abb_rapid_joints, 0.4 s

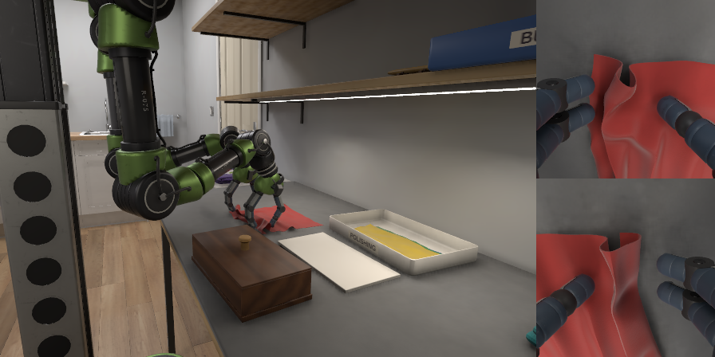R joints -25 -5 114 -13 -82 -155, 420 -75 826, -18 0 -98, -98 1 18, 45, tips 0 -32 145, 12 31 146, -12 31 147. L joints -22 -6 116 -11 -81 -159, 419 96 826, -17 1 -98, 98 -1 -17, 45, tips 0 32 145, 12 -31 147, -12 -30 146. Torso joints 617. Base. Camera 11 -918 1147, 44 87 -20, 89 -45 1
T_ROB_R: MoveAbsJ [-25.3,-5.0,114.1,-12.6,-81.8,-155.3], vmax, fine, tool0;
T_ROB_R: g_MoveTo 45.1;
T_ROB_R: Set_thumb [0.0,-31.5,145.3];
T_ROB_R: Set_index [11.5,30.6,146.4];
T_ROB_R: Set_middle [-11.5,30.7,146.7];
T_ROB_L: MoveAbsJ [-22.4,-6.4,115.6,-11.3,-81.2,-159.3], vmax, fine, tool0;
T_ROB_L: g_MoveTo 45.3;
T_ROB_L: Set_thumb [0.0,32.1,145.3];
T_ROB_L: Set_index [11.5,-30.6,146.7];
T_ROB_L: Set_middle [-11.5,-30.1,146.4];
Set_torso [617.2];
Set_base [0.0,0.0,0.0];

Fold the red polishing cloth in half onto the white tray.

T_ROB_R: MoveAbsJ [-25.8,-5.8,115.8,-13.1,-82.1,-155.0], vmax, fine, tool0;
T_ROB_R: Set_thumb [0.0,-31.8,145.0];
T_ROB_R: Set_index [11.5,31.6,146.8];
T_ROB_R: Set_middle [-11.5,30.3,146.8];
T_ROB_L: MoveAbsJ [-22.8,-7.3,117.2,-11.7,-81.4,-159.1], vmax, fine, tool0;
T_ROB_L: Set_thumb [0.0,32.2,145.2];
T_ROB_L: Set_index [11.5,-30.6,146.6];
T_ROB_L: Set_middle [-11.5,-30.4,146.3];
Set_base [0.0,0.1,0.0];
